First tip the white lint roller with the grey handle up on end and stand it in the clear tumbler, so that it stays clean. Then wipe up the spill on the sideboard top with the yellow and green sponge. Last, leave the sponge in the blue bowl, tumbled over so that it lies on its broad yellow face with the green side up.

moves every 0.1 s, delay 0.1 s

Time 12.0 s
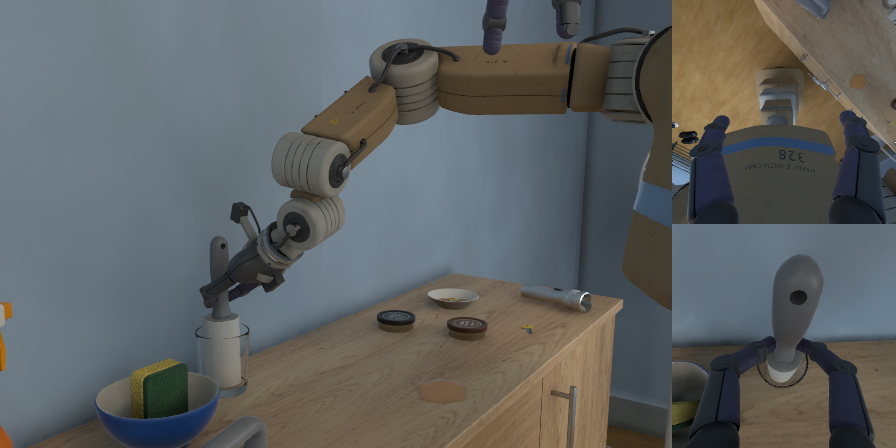C509 R459572499441559555566497575022t500483645i500521646e526493492 L541487403500600500484500599126t500575646i500426647e591432359

Rt500486500
Rt500491500i500506500
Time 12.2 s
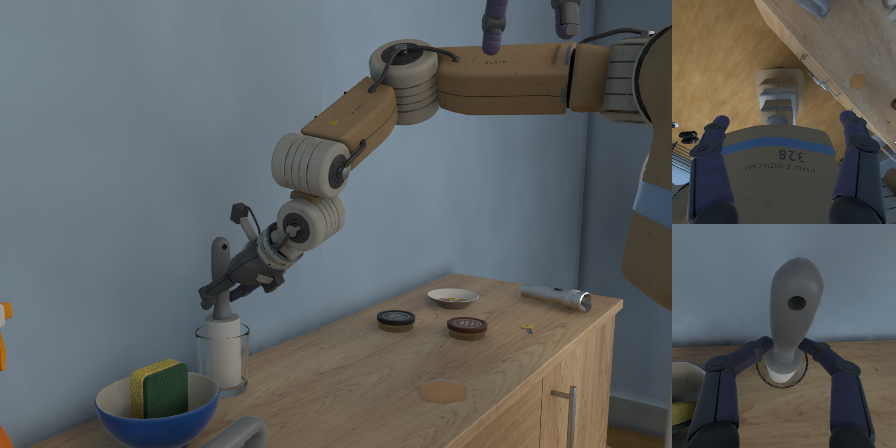C509 R459572500441559555566497575040t500472646i500529646e526493492 L541487403500600500484500599126t500575646i500426647e591432359

hold
hold
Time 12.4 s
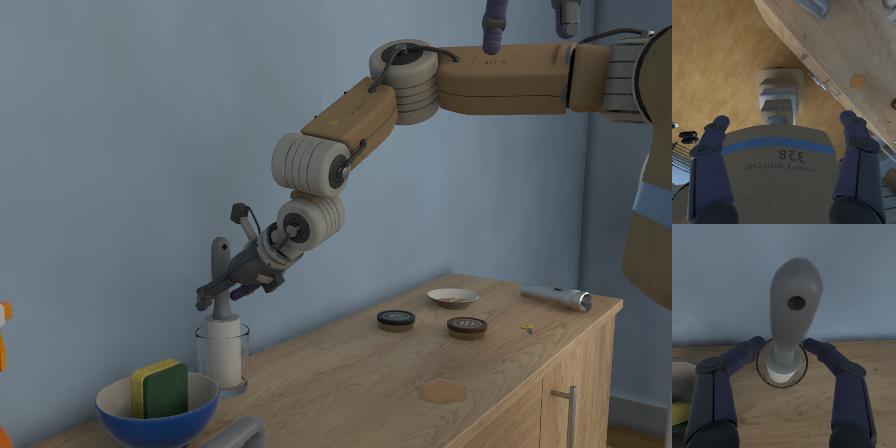C509 R459572500441559555566497575044t500470646i500530646e526493492 L541487403500600500484500599126t500575646i500426647e591432359

hold
hold
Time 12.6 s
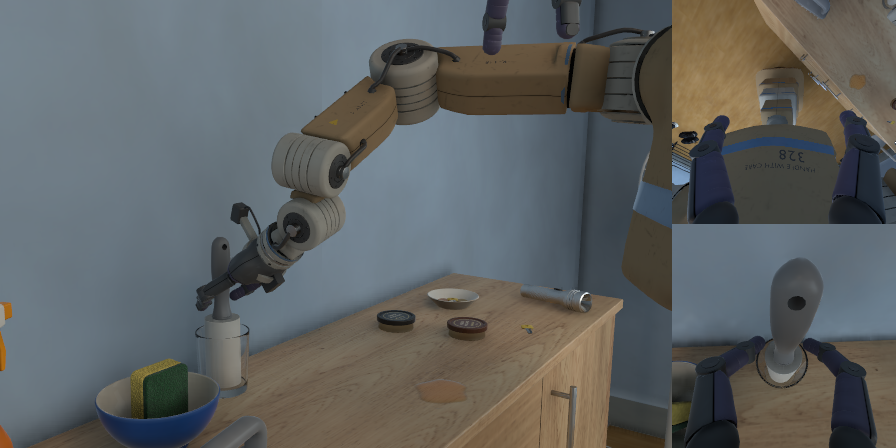C509 R459572500441559555566497575044t500470646i500530646e526493492 L541487403500600500484500599126t500575646i500426647e591432359

R507494493t500487500i500512500
R514489486t500483500i500517500
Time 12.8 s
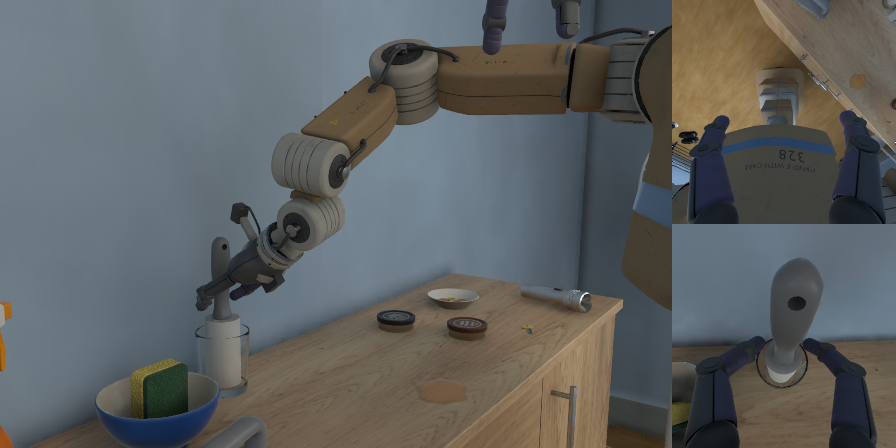C509 R460571499441559555566497575049t500467646i500532646e526493492 L541487403500600500484500599126t500575646i500426647e591432359

R519486479
R519486472t500493500e495489477
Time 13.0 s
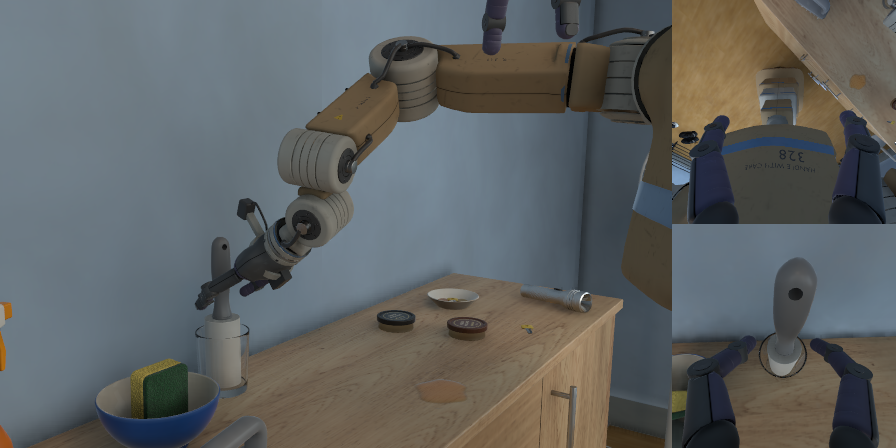C509 R464569495441559554566497575073t500455646i500544647e525492490 L541487403500600500484500599126t500575646i500426647e591432359

R513490465500499500500e492487466
R506495460500499500500e493489458
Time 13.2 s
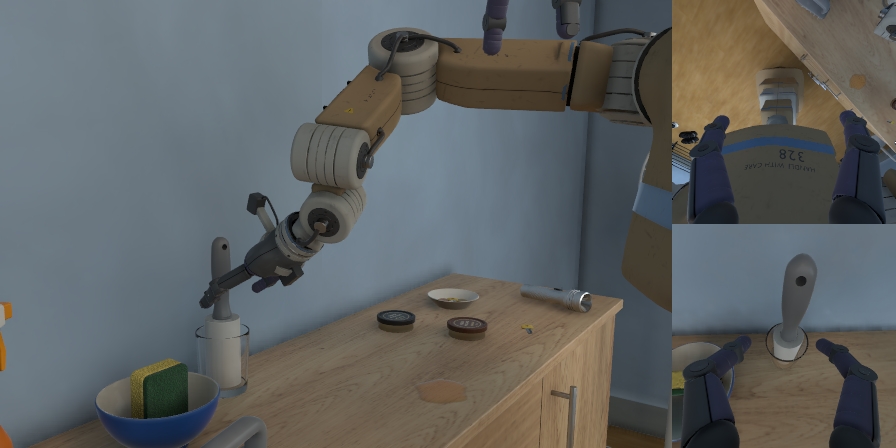C509 R466567487440559554565497576078t500452646i500547646e524489483 L541487403500600500484500599126t500575646i500426647e591432359

R501499455499498500500e495493455
R497502453499498500500
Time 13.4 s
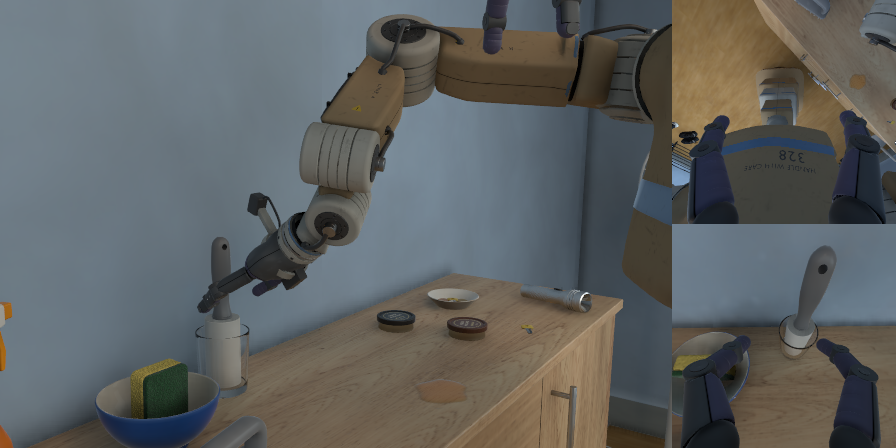C509 R466567478439560552564498577078t500452646i500547646e522487474 L541487403500600500484500599126t500575646i500426647e591432359

R495503452499497499500
R495504453498497499500
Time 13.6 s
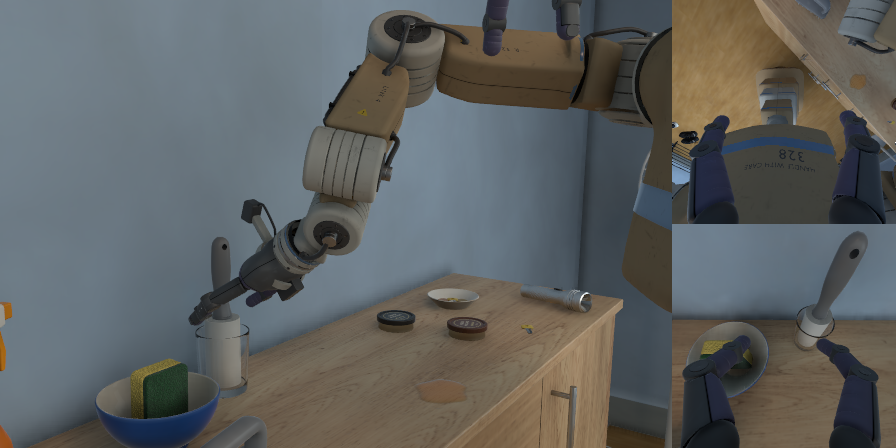C509 R465568467439560551563498578078t500452646i500547646e522488465 L541487403500600500484500599126t500575646i500426647e591432359

R495507453498497500500
R495508455498497500500
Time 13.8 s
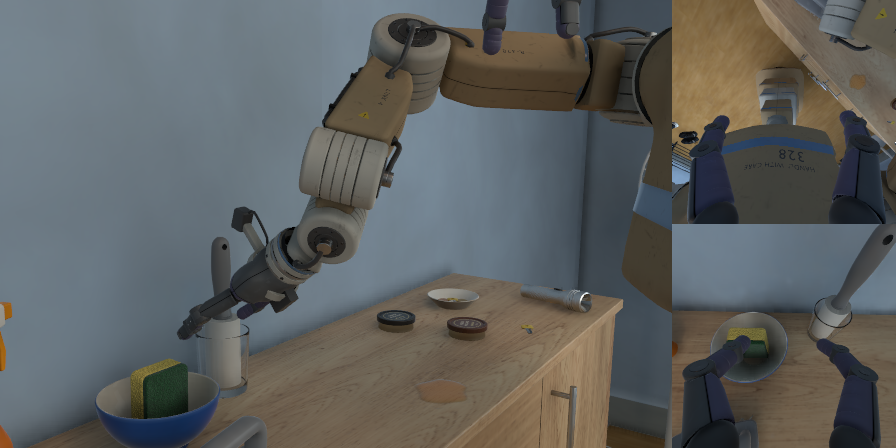C509 R464570457438561549561499579078t500452646i500547646e523491457 L541487403500600500484500599126t500575646i500426647e591432359

R497507462
R498505470499498500500
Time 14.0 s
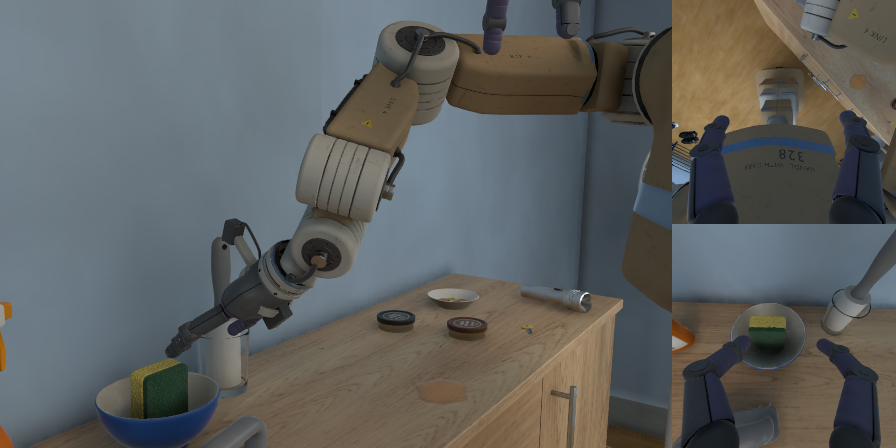C509 R463572449437562547560500580078t500452646i500547646e524494450 L541487403500600500484500599126t500575646i500426647e591432359

R499501484
hold
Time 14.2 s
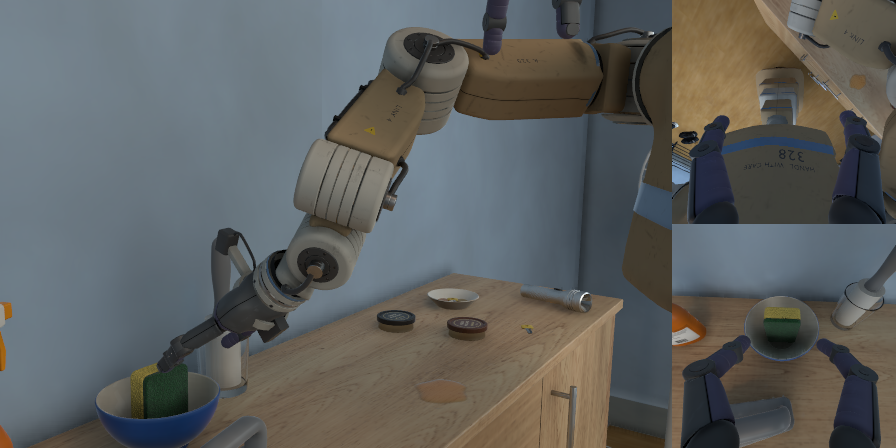C509 R462572444437562546559500581078t500452646i500547646e525495447 L541487403500600500484500599126t500575646i500426647e591432359

hold
hold
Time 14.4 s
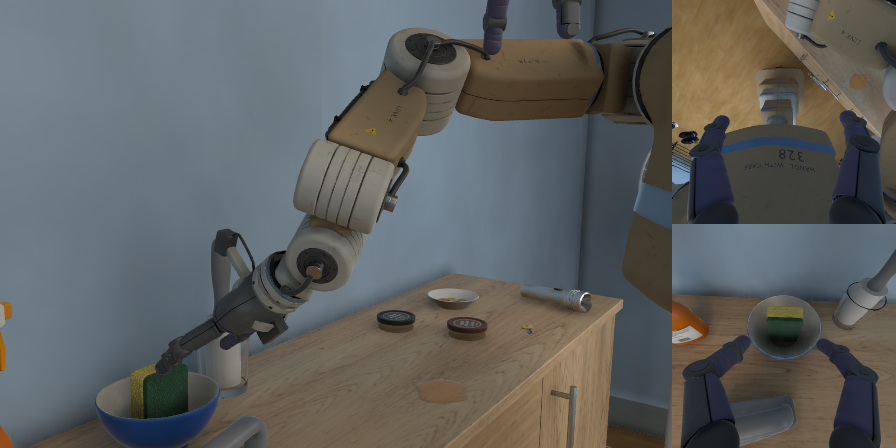C509 R462572444437562546559500581078t500452646i500547646e525495447 L541487403500600500484500599126t500575646i500426647e591432359

hold
hold
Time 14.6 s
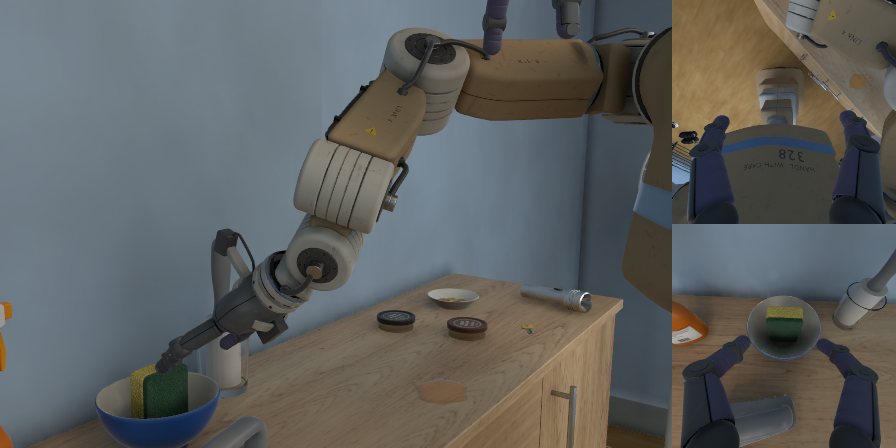C509 R462572445437562546559500581078t500452646i500547646e525495448 L541487403500600500484500599126t500575646i500426647e591432359

R497505503
R492512507
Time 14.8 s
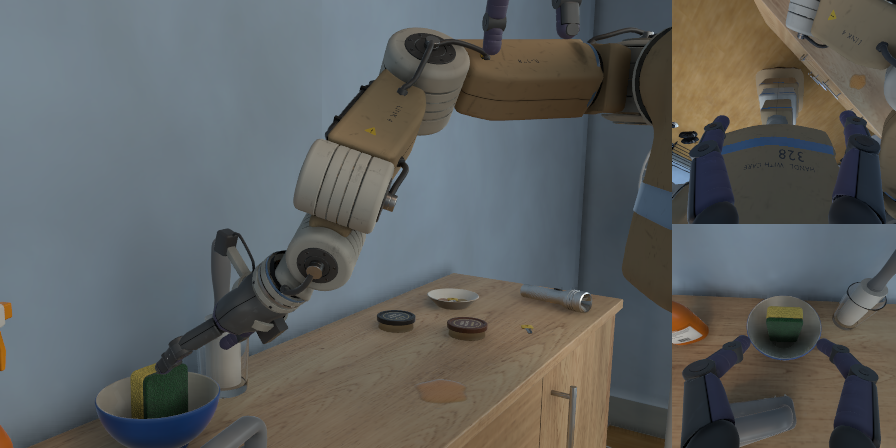C509 R461573445437562546559500581078t500452646i500547646e525496448 L541487403500600500484500599126t500575646i500426647e591432359

R488517509
R487519510
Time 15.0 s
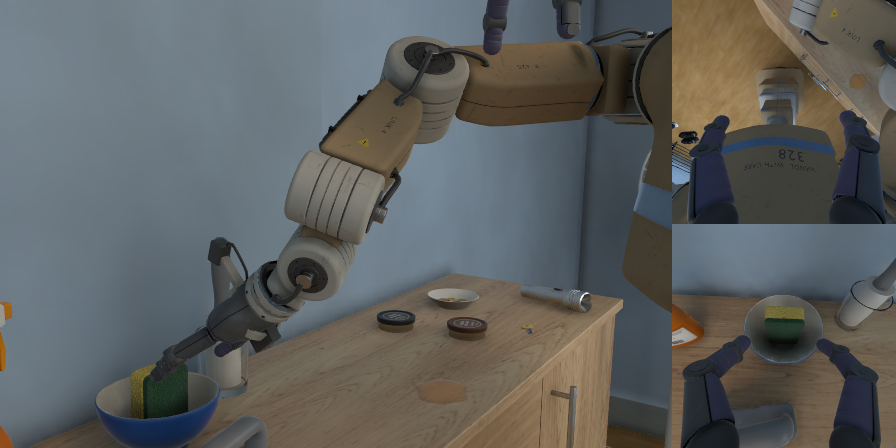C509 R458577447437562546559500581078t500452646i500547646e525499448 L541487403500600500484500599126t500575646i500426647e591432359

R487519510e502522503
R488518510e502525505
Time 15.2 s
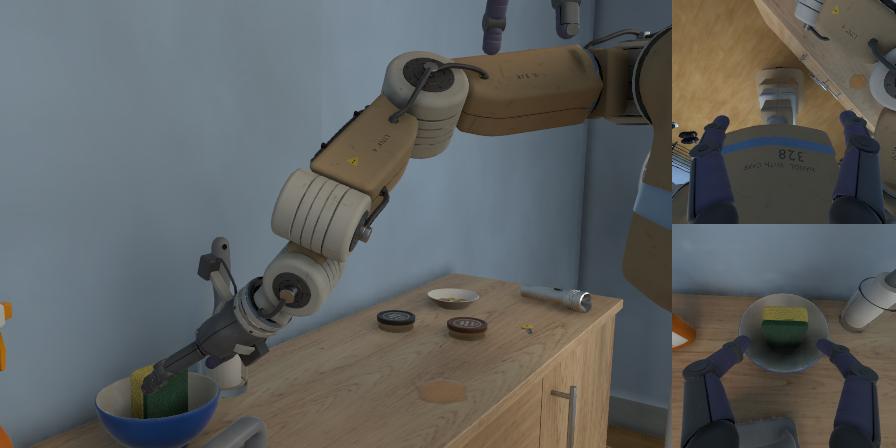C509 R455582449437562546559500581078t500452646i500547646e526504448 L541487403500600500484500599126t500575646i500426647e591432359

R488518510e504524503
R488517510e505523500
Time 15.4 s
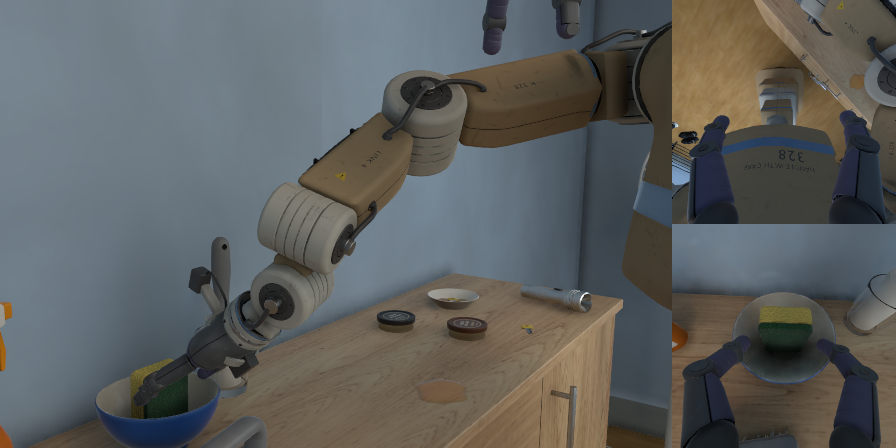C509 R452587452437562546559499581078t500452646i500547646e526509449 L541487403500600500484500599126t500575646i500426647e591432359

R490513508e505521500
R494510506
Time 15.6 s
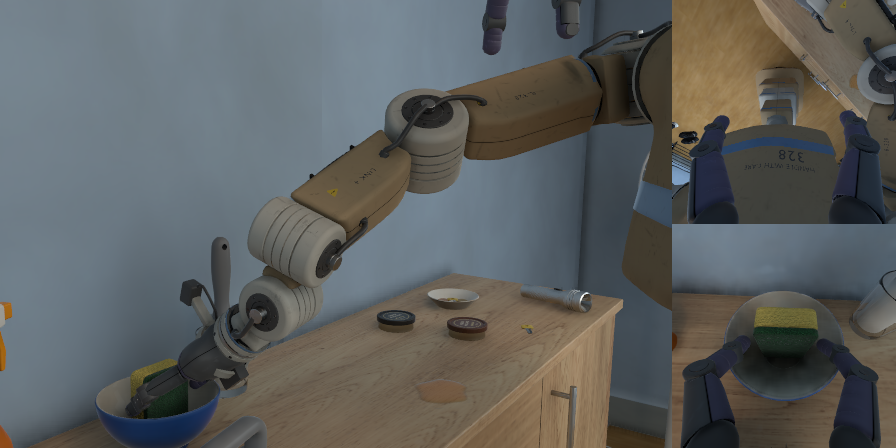C509 R449590454437562546559500581078t500452646i500547646e527514449 L541487403500600500484500599126t500575646i500426647e591432359

R498504504
hold
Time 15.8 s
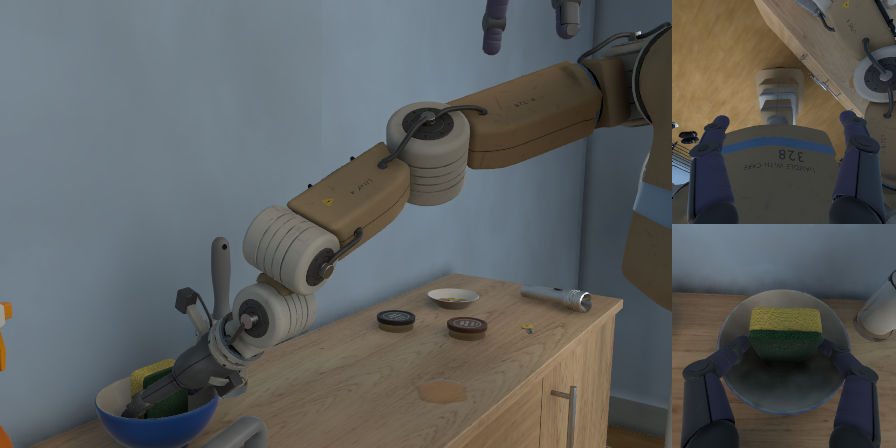C509 R448592455437562546559500581078t500452646i500547646e528515449 L541487403500600500484500599126t500575646i500426647e591432359

hold
Rt500507500i500494500
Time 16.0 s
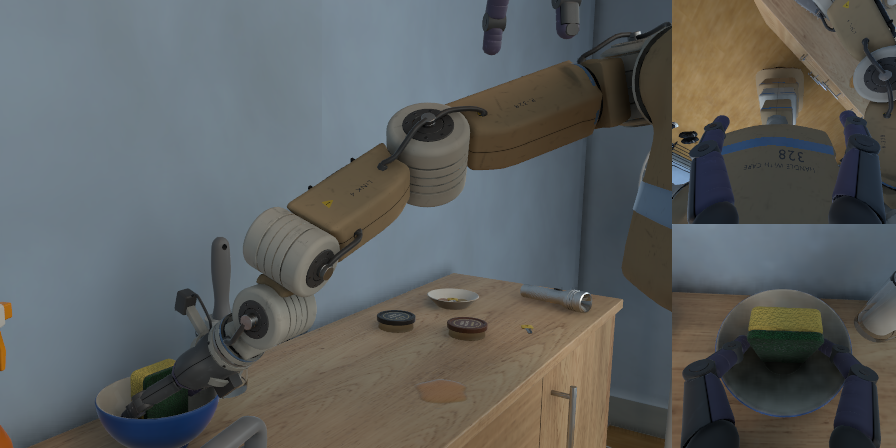C509 R448592455437562546559500581078t500452646i500547646e528515449 L541487403500600500484500599126t500575646i500426647e591432359

Rt500513500i500487500
hold
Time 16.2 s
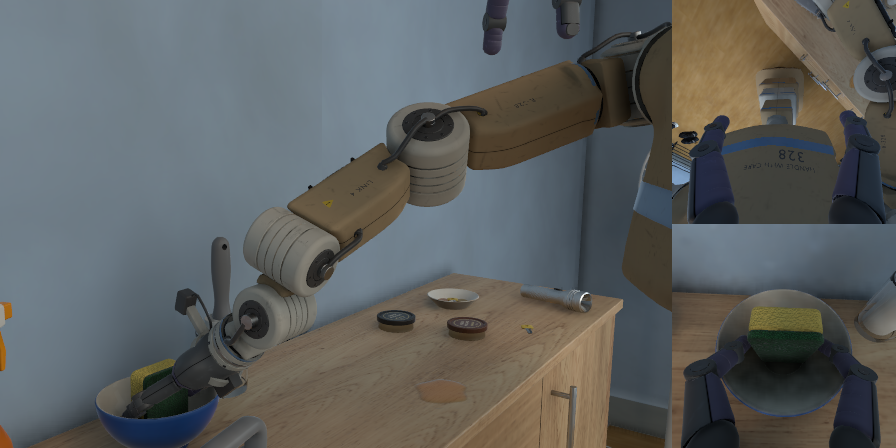C509 R448592455437562546559500581066t500459646i500542646e528515449 L541487403500600500484500599126t500575646i500426647e591432359

Ri500493500
Ri500493499
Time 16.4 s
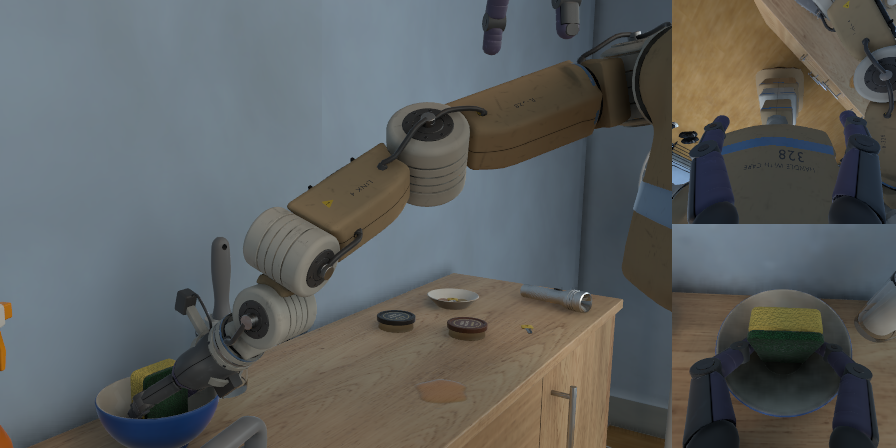C509 R448592455437562546559500581059t500463646i500538647e528515449 L541487403500600500484500599126t500575646i500426647e591432359

Rt500508499i500487498
R502496500t500512498i500482497
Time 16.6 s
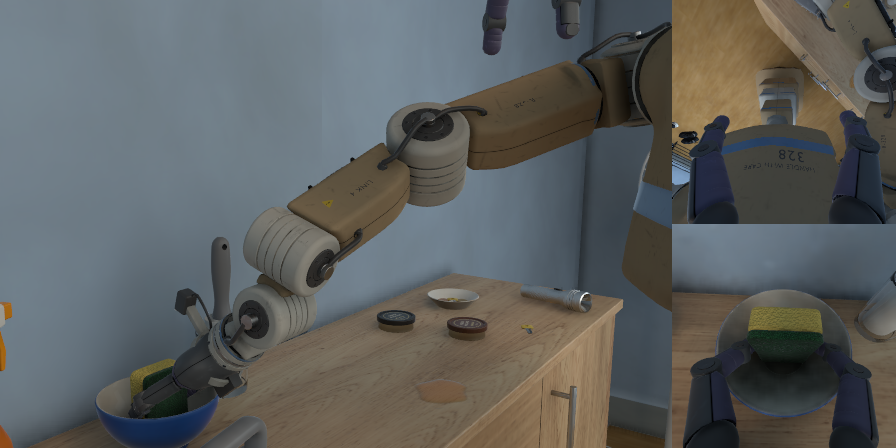C509 R448592455437562546559500581055t500464646i500535646e528515449 L541487403500600500484500599126t500575646i500426647e591432359

R502486500t500513498i500483497
R502474500t500512498i500484497
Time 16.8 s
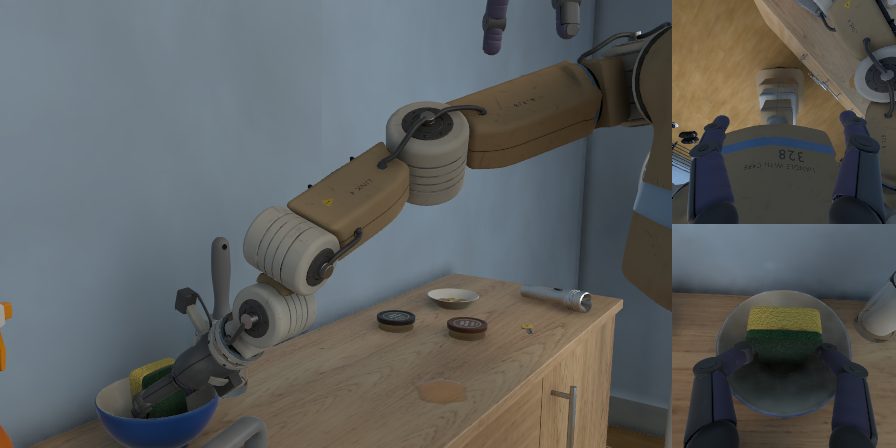C509 R448590455437562546559500581044t500469645i500529646e527513450 L541487403500600500484500599126t500575646i500426647e591432359

R504464500499501499500t500512498i500485497
R507460503498501498500t500509499i500489498
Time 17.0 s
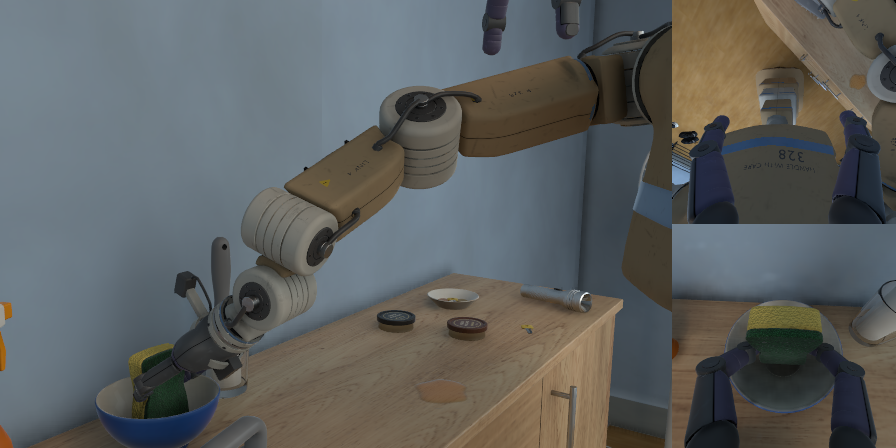C509 R449582455437563546559500581038t500472645i500526645e525507453 L541487403500600500484500599126t500575646i500426647e591432359

R513466507495502496500t500506499i500493499
R520475512491503493500t500504499i500495499
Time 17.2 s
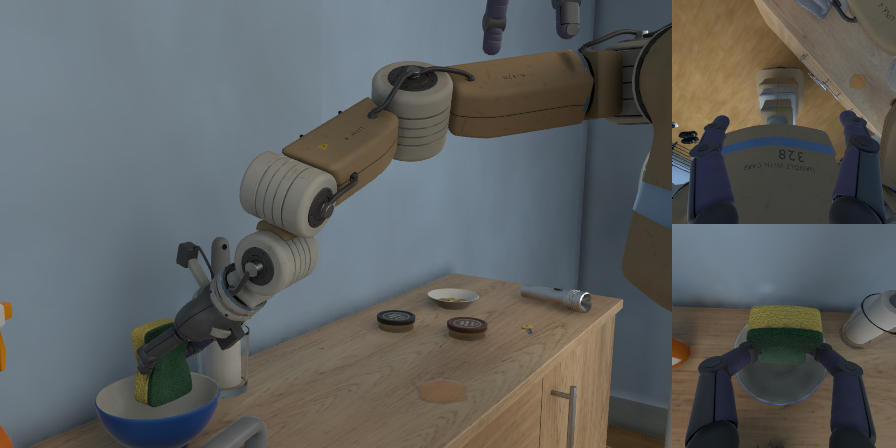C509 R451575456439566544560502580037t500473646i500526646e523500459 L541487403500600500484500599126t500575646i500426647e591432359

R526484516488504490500t500503500i500496500
R529490519486505488500t500503500i500496500
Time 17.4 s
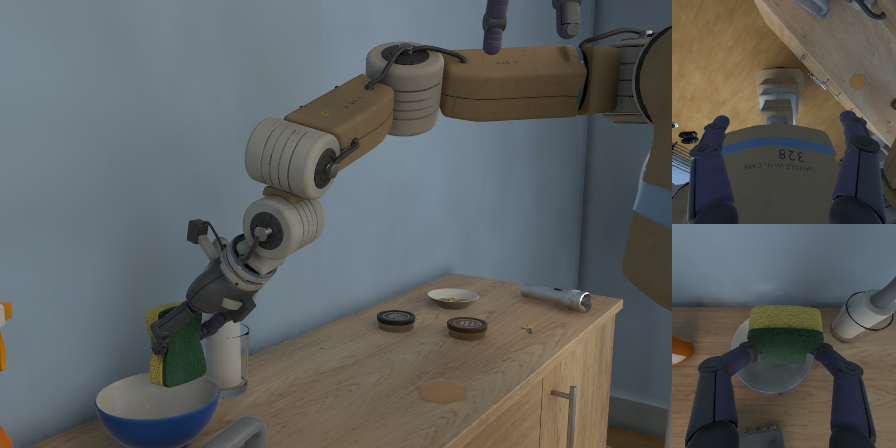C509 R456572459445573540562504579040t500472646i500528646e522494469 L541487403500600500484500599126t500575646i500426647e591432359

R531492520485506487500t500503500i500496500e504478542
R532493519485505487500t500503499i500496499e507475539
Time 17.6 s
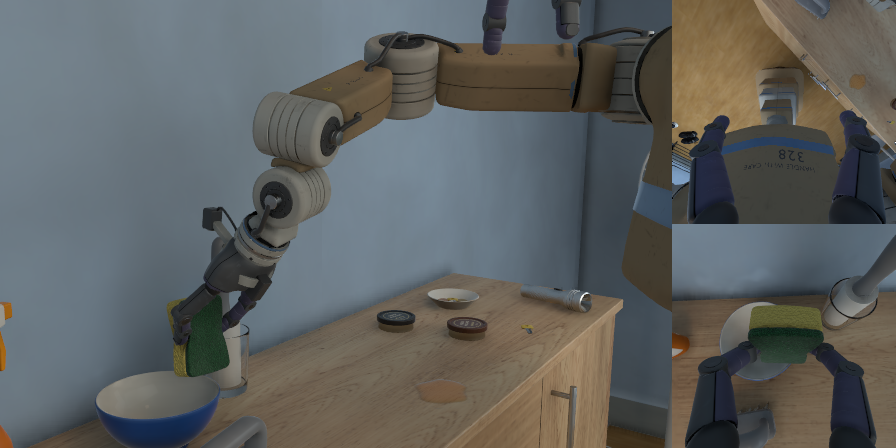C509 R463571464453582533565507575042t500470646i500529647e523490479 L541487403500600500484500599126t500575646i500426647e591432359

R534495520485505487500i500496499e510482541
R535497521486505487500t500503499
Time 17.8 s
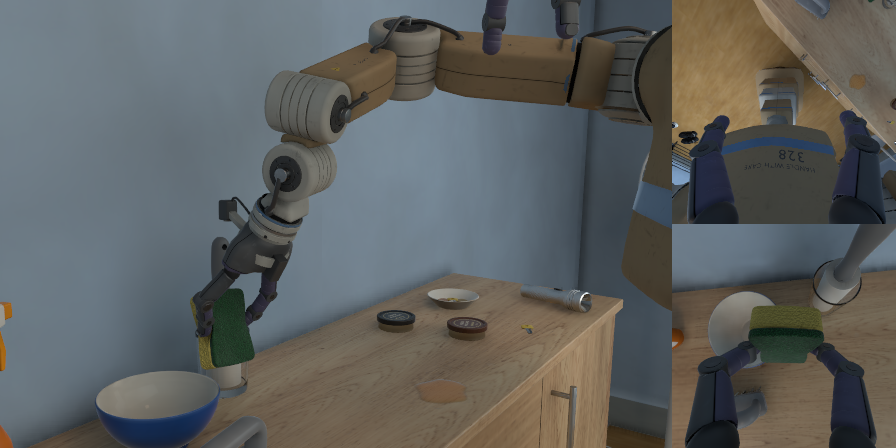C509 R470570468462589525568509572044t500470646i500531647e525485488 L541487403500600500484500599126t500575646i500426647e591432359

R537500522485505487500i500495499
R539504524485505488500
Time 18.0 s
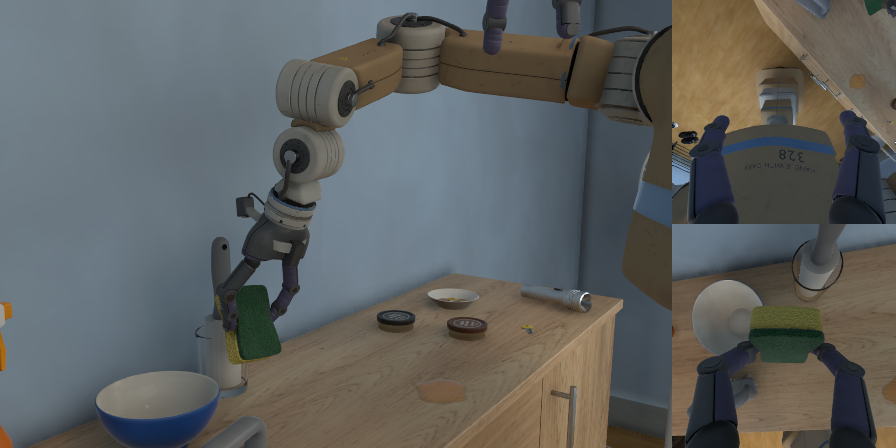C509 R477570473471594516572510569045t500469646i500531647e529484499 L541487403500600500484500599126t500575646i500426647e591432359

R541507525485505488500i500495499
R542508525485505487500
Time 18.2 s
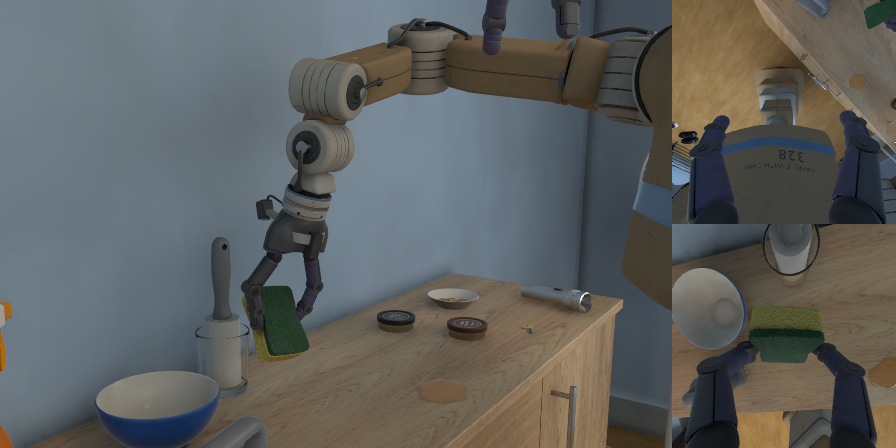C509 R486572478479598507575512565046t500469646i500532647e535486509 L541487403500600500484500599126t500575646i500426647e591432359

R542508525485505487500
R541508525485505487500
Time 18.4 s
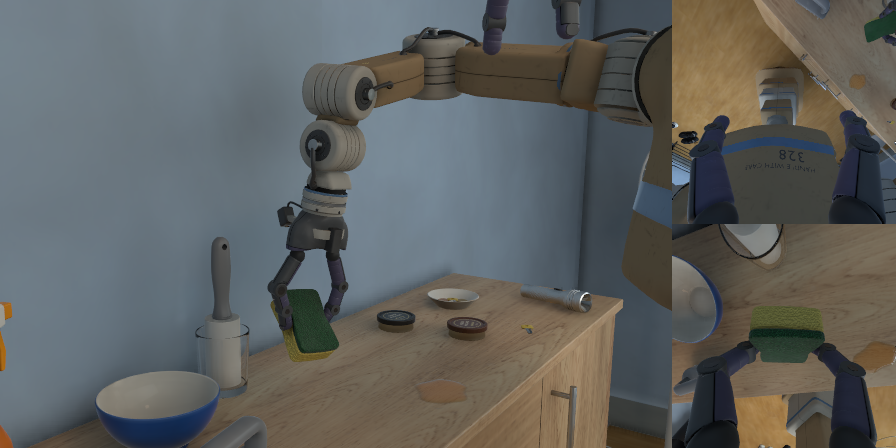C509 R495574484488599497579511561046t500469646i500532647e541488518 L541487403500600500484500599126t500575646i500426647e591432358

R540509525485505488500
R539510525485505488500
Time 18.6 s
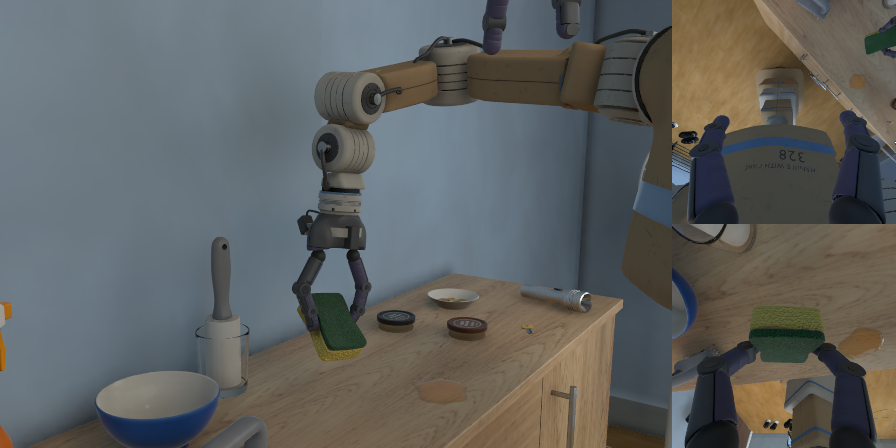C509 R504576489497599486582511557046t500469646i500532647e549490526 L541487403500600500484500599126t500575646i500426647e591432358

R537513523485504488500
R533515520486504488500
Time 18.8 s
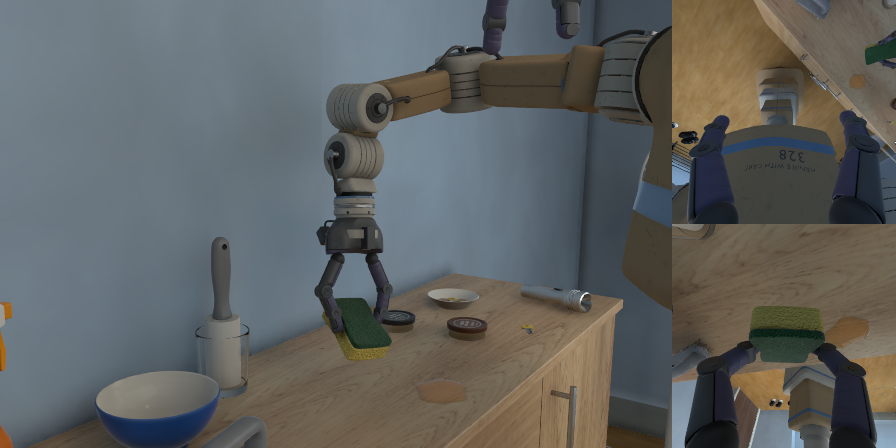C509 R512579494505596474584510553046t500469646i500532647e555493531 L541487403500600500484500599126t500575646i500426647e591432358

R530517519486505488500
R530518518485505488500
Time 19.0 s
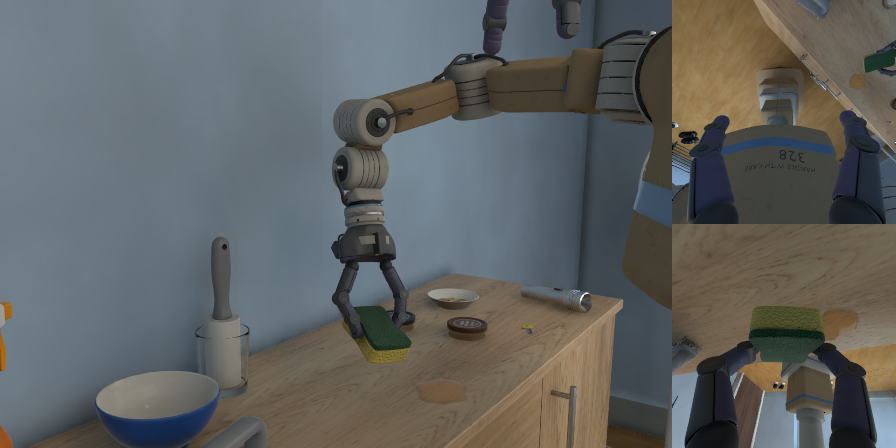C509 R519583498513592464587507549046t500469646i500532647e558495532 L541487403500600500484500599126t500575646i500426647e591432358

R529519517486504488500
R527518517486504488500
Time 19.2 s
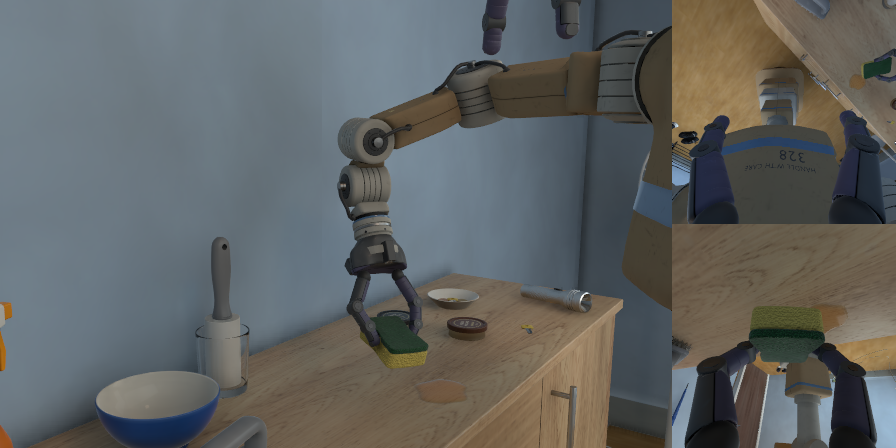C509 R525588502520586454589504545046t500469646i500532647e559498532 L541487403500600500484500599126t500575646i500426647e591432358

R523515514488504491500
R517511510492503494500
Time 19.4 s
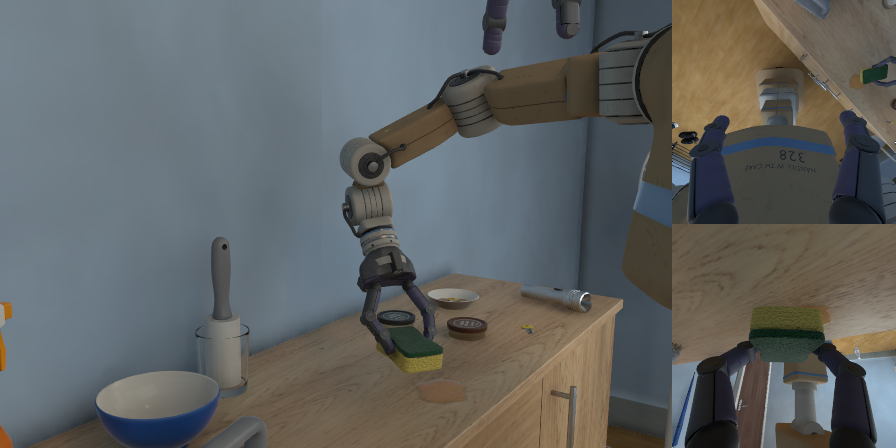C509 R530591505524580445591502542046t500469646i500532647e557501531 L541487403500600500484500599126t500575646i500426647e591432358

R511505505496502496500
hold
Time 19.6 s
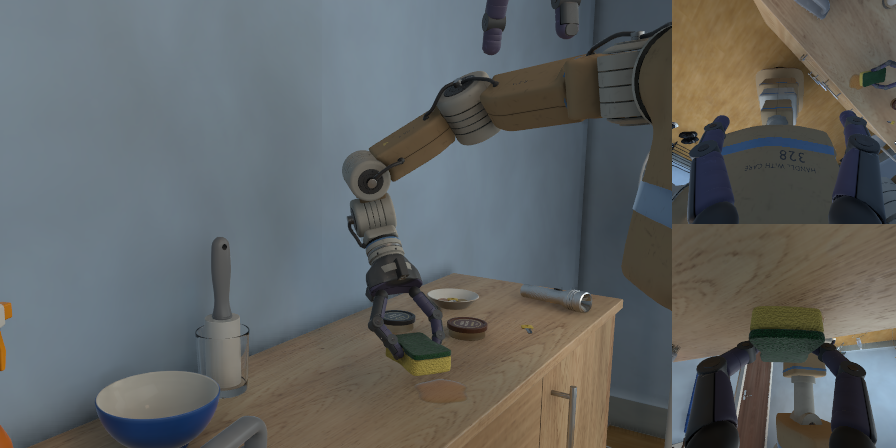C509 R532593507526577441591500541046t500469646i500532647e555503530 L541487403500600500484500599126t500575646i500426647e591432358

hold
hold
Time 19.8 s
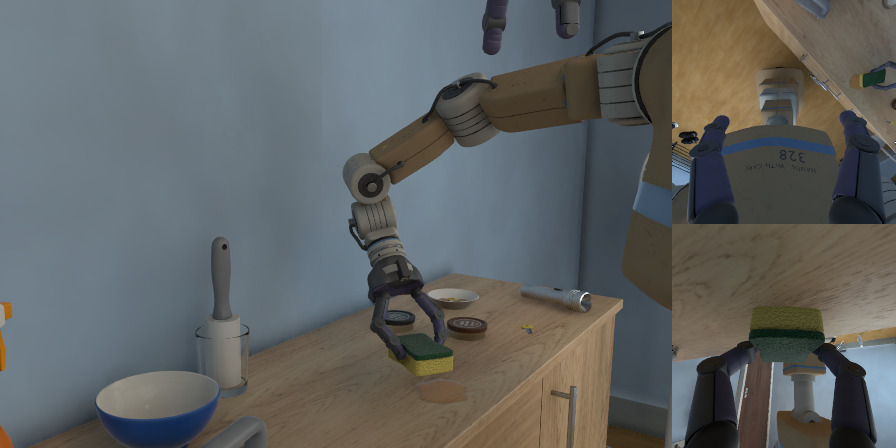C509 R532593507526577441591500540046t500469646i500532647e555503530 L541487403500600500484500599126t500575646i500426647e591432358

hold
hold
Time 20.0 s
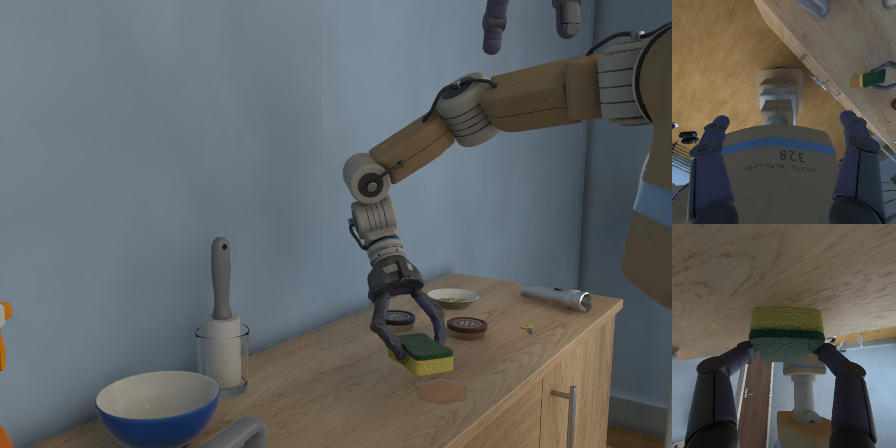C509 R532593507526577441591500540046t500469646i500532647e555503530 L541487403500600500484500599126t500575646i500426647e591432358

hold
R501499498
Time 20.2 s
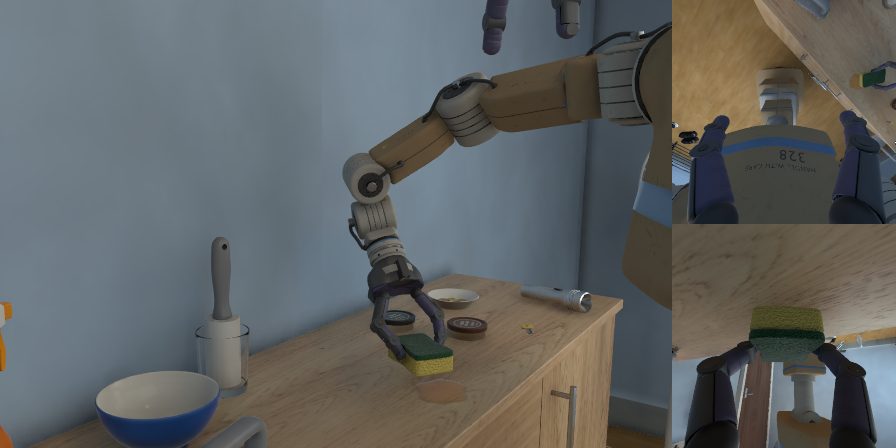C509 R532593507526577441591500540046t500469646i500532647e555503530 L541487403500600500484500599126t500575646i500426647e591432358

hold
hold
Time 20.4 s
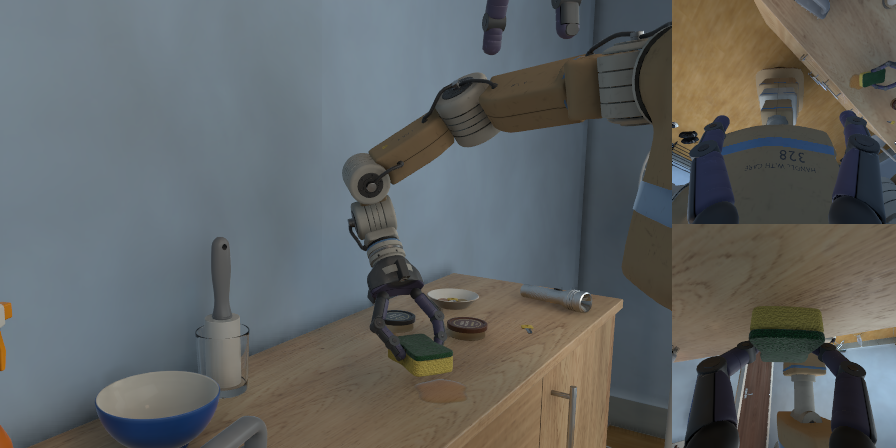C509 R532593507526577441591500540046t500469646i500532647e555503530 L541487403500600500484500599126t500575646i500426647e591432358

hold
R502505499
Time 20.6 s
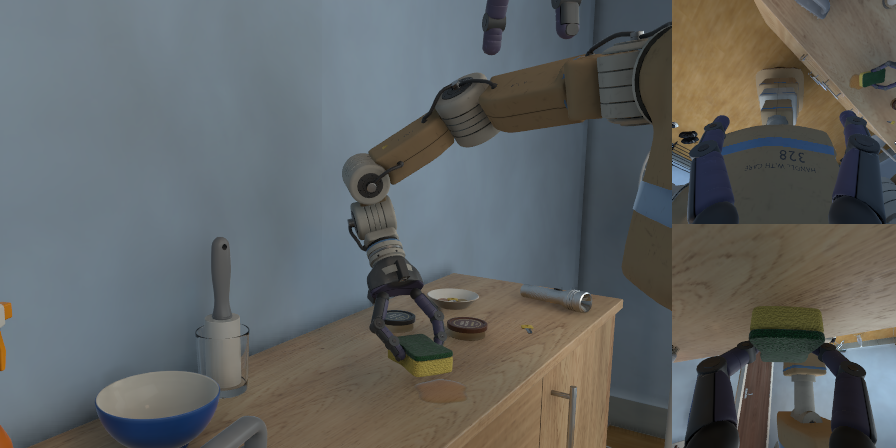C509 R532593507526577441591500540046t500469646i500532647e555503530 L541487403500600500484500599126t500575646i500426647e591432358

R502512498
R503517497
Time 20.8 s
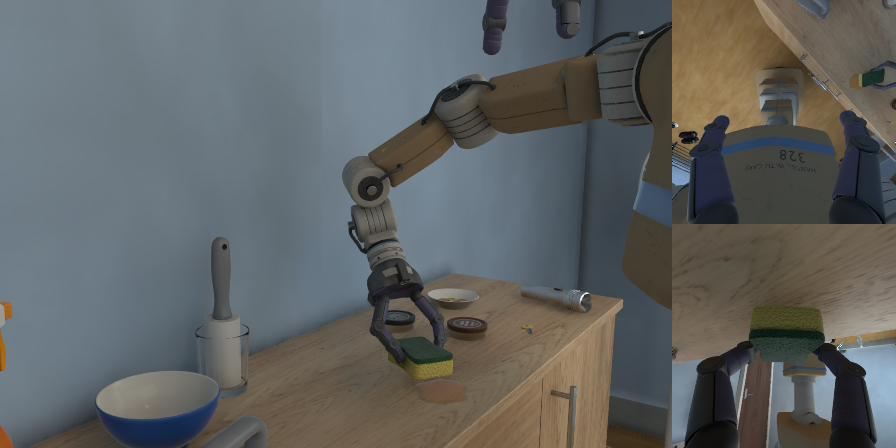C509 R532596506526577441591500540046t500469646i500532647e554504529 L541487403500600500484500599126t500575646i500426647e591432358

R503519495
R506515490
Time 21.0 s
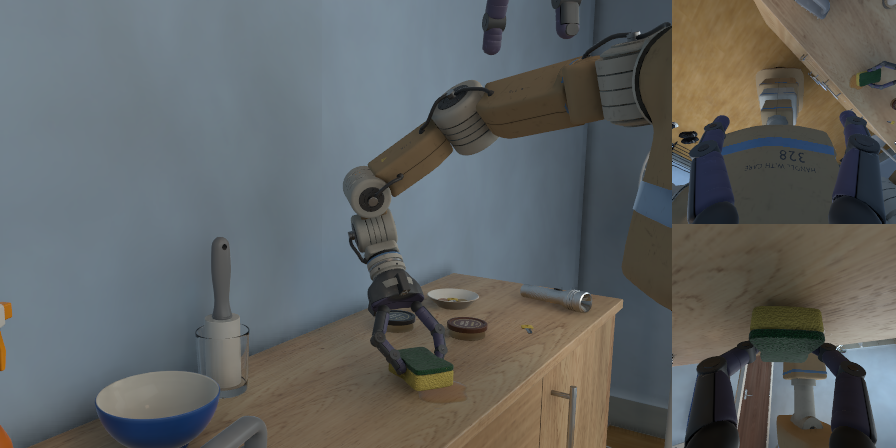C509 R533601506526576441591500541046t500469646i500532647e553507528 L541487403500600500484500599126t500575646i500426647e591432358

R508509484
R511504479t500503500
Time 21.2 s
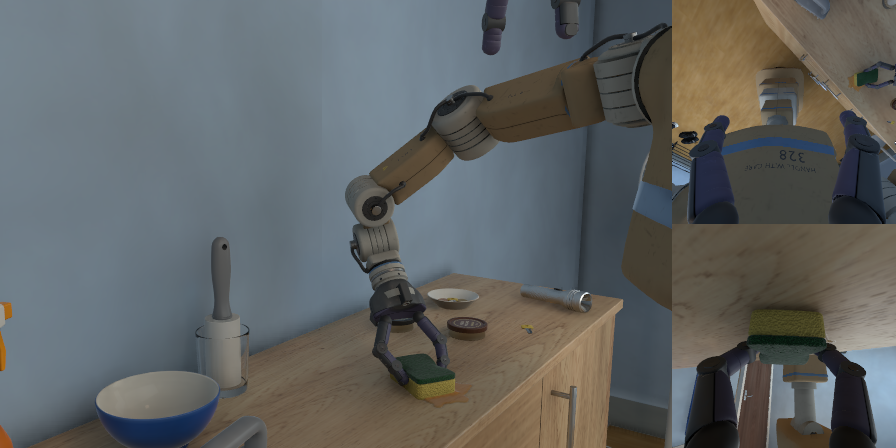C509 R534603503526577441591500541045t500470646i500531647e555508529 L541487403500600500484500599126t500575646i500426647e591432358

R513501475
R514500475
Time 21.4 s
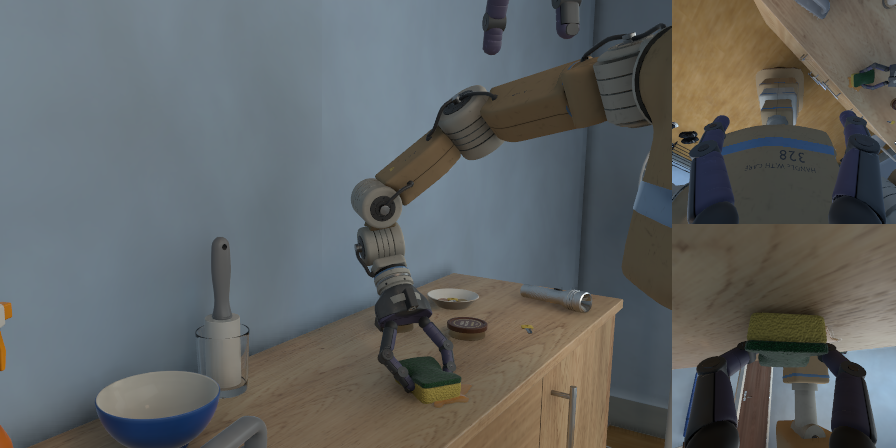C509 R536603498526577441591500540045t500470646i500531647e558507531 L541487403500600500484500599126t500575646i500426647e591432358

R516499479
R519499487
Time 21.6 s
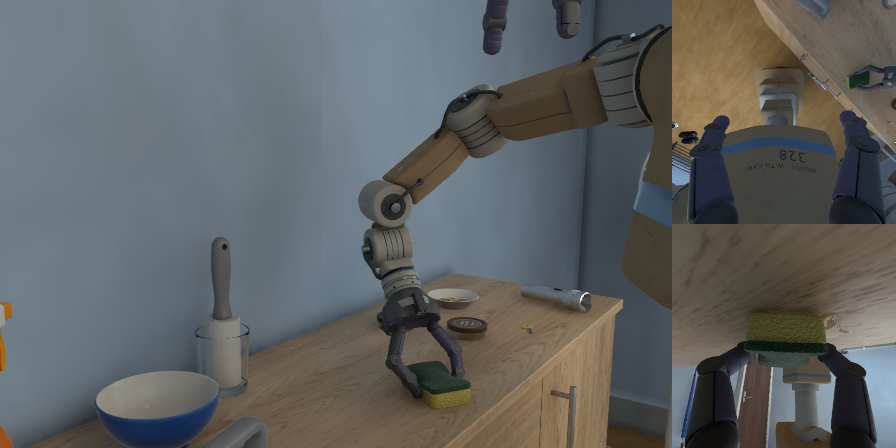C509 R539603494526577442591500541045t500469646i500531647e560507532 L541487403500600500484500599126t500575646i500426647e591432358

R522500496
R521500506
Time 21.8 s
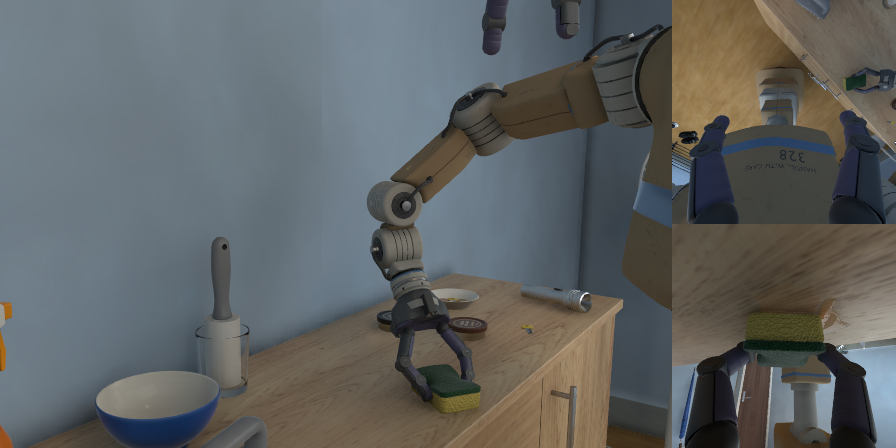C509 R543603493526577441591500540046t500468647i500530647e564506534 L541487403500600500484500599126t500575646i500426647e591432358

R516500514
R508500519
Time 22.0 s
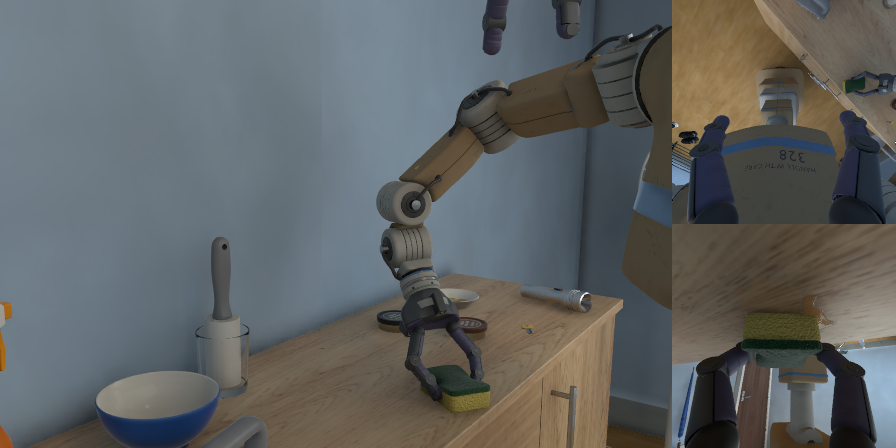C509 R546603495526577441591501540046t500467647i500530647e566505535 L541487403500600500484500599126t500575646i500426647e591432358

R500500523
R494500526
